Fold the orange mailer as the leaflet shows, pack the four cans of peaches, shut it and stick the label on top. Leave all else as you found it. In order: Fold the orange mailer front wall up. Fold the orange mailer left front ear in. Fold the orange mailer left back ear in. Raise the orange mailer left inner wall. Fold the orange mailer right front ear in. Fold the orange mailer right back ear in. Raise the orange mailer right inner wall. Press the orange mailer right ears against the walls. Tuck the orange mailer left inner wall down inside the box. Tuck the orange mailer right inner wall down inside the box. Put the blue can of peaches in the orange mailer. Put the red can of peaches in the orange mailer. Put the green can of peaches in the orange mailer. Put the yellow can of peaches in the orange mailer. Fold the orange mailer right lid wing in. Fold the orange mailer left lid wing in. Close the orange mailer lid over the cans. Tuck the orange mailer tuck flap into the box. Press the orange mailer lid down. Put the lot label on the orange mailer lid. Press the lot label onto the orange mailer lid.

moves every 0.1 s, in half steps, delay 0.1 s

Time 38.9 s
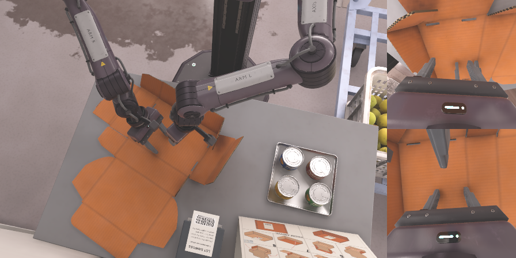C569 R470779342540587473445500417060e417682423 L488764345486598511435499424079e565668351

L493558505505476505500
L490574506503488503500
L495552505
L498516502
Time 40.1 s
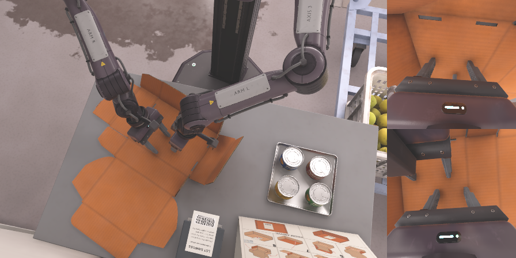C569 R470779342540587473445500417060e417682423 L486779346483598511444500417079e563678352

R494490527502500509500 L502522500
R485456548503502515486
R478430555497504522500
R473434568498504526474
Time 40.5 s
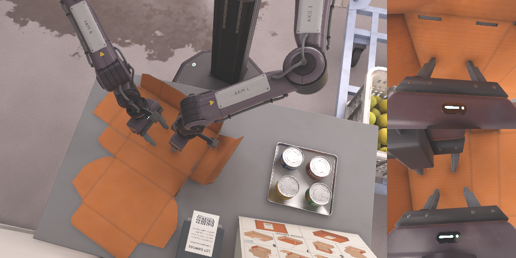C569 R467770351530591473444494417052e411676428 L486779346483598512444500417079e563678352

R471448578498504526500
R467460583498504528486e471460541
R467464587500504529500e475464538
R469466587500504529490e478470534
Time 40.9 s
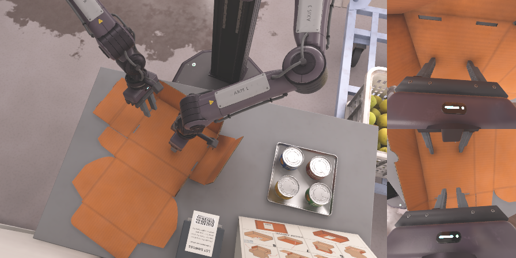C569 R460760369510595470444481420024e404668438 L486779346483598512444500417079e563678352

R471468588498504528500e483470529
R474470591500504529493
R490480592500506527500
R509494590500506527495e520486455
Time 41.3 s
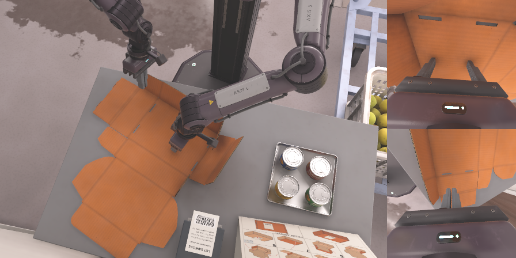C569 R455754389489594469446468422003e401663442 L486779346483598511444500417079e563678352

R524512585500502520500e533488434
R531530574499500512500e537508432
R523560544501502506500e531538453 Le496506499
R512582511e520554474
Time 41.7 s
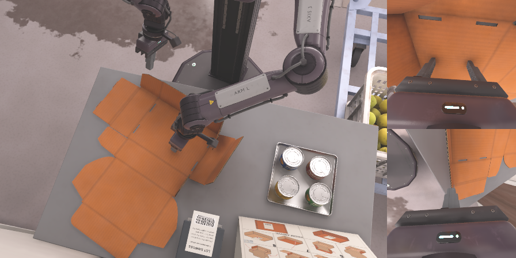C569 R461761404479592468449462423000e408666430 L486779346483598512444500417079e563678352

R506596493e515556489
R503592486e509550496
R500554490
R501518496
